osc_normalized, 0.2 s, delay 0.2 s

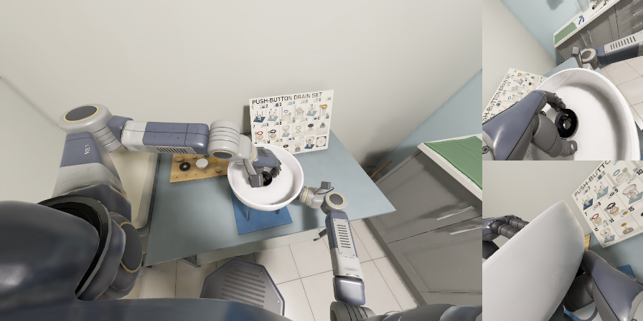R 403 5 138, -42 90 -14, 91 42 0, 13, tips 15 28 124, 17 67 125, 7 46 63, -10 43 56, -22 42 51. L 399 12 212, 0 0 -100, -63 78 0, 66, tips 15 -6 125, 24 -87 126, 7 -88 126, -10 -41 66, -21 -39 59. Base. Head 13 52. Camera 106 17 662, 60 14 -79, 23 -97 0

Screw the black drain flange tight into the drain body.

[0.001, 0.001, 0.005, 0.000, 0.000, 0.000, 0.99, 0.000, 0.000, 0.000, 0.000, 0.000, 0.000, 0.000, 0.000, 0.000, 0.000, 0.000, 0.000, 0.000, 0.000, 0.000, 0.000, -0.001, 0.001, -0.005, -0.004, 0.644, -0.22, 0.000, -0.057, 0.000, -0.006, 0.026, 0.000, 0.002, 0.030, -0.008, 0.000, 0.000, -0.007, 0.000, 0.000, 0.000, 0.000, 0.000, 0.000, 0.000, 0.000]
